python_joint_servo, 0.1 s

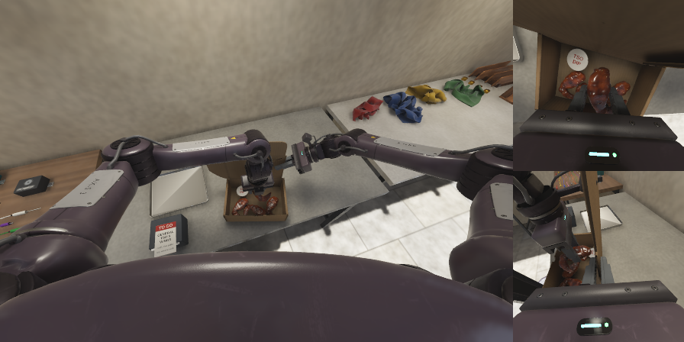R joints 74 49 -105 84 -24 42 44, 510 -87 991, -4 87 -50, 100 5 0, 8. L joints 67 13 -91 88 -81 -30 173, 435 -2 924, 14 2 -99, 17 -99 0, 41. Torso joints 858. Base. Head 0 57. Camera 127 -2 1555, 54 0 -84, 0 -100 0
right.servo_j([1.286, 0.851, -1.833, 1.458, -0.424, 0.727, 0.763])
right.gripper.move(0.008)
left.servo_j([1.178, 0.228, -1.594, 1.535, -1.420, -0.519, 3.016])
left.gripper.move(0.041)
torso.move(0.858)
base.move(0.000, 0.000, 0.000)
head.move(-0.002, 1.000)

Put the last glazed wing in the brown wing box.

right.servo_j([1.286, 0.851, -1.832, 1.457, -0.423, 0.729, 0.764])
right.gripper.move(0.007)
left.servo_j([1.152, 0.219, -1.610, 1.485, -1.373, -0.535, 2.976])
left.gripper.move(0.039)
head.move(-0.004, 1.000)
